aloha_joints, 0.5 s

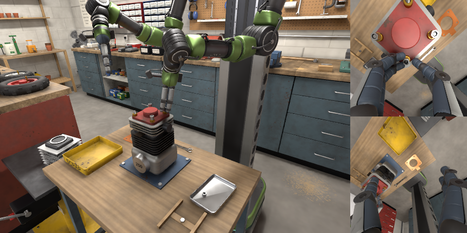R joints 23 15 107 41 -106 121, 535 -335 385, 0 0 -100, -59 -81 0, 126, tips 0 -75 146, 12 74 147, -12 74 147. L joints -24 17 81 42 -104 68, 506 -63 255, 13 -15 -98, -77 -64 0, 13, tips 0 16 146, 12 -15 147, -12 -15 147. Torso joints 829. Base. Camera 1027 395 549, -70 -56 -44, -61 79 -4
[-0.426, 0.301, 1.410, 0.726, -1.815, 1.188, 0.11, 0.000, 0.016, 0.146, 0.012, -0.015, 0.147, -0.012, -0.015, 0.147, 0.393, 0.263, 1.871, 0.708, -1.853, 2.111, 1.00, 0.000, -0.075, 0.146, 0.012, 0.074, 0.147, -0.012, 0.074, 0.147, 0.829, 0.000, 0.000, 0.000]

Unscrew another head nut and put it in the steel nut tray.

[-0.413, 0.345, 1.344, 0.706, -1.950, 0.943, 0.02, 0.000, 0.010, 0.145, 0.012, -0.009, 0.146, -0.012, -0.009, 0.146, 0.393, 0.261, 1.874, 0.708, -1.853, 2.111, 1.00, 0.000, -0.075, 0.146, 0.012, 0.074, 0.147, -0.012, 0.074, 0.147, 0.829, 0.000, 0.000, 0.000]
